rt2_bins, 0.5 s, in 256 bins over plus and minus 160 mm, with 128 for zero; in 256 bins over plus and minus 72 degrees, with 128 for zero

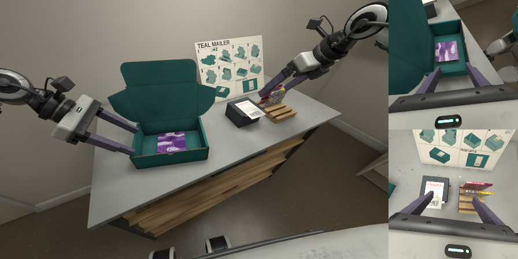R 559 -416 158, 48 11 -87, 20 -98 -1, 125. L 448 138 95, 0 -65 -76, -100 0 0, 80. Base. Head -10 46. Camera 148 -14 419, 69 -12 -72, -17 -98 0

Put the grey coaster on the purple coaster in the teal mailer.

0 162 59 119 128 127 132 7 128 128 128 128 128 128 96 128 128 128 128 128
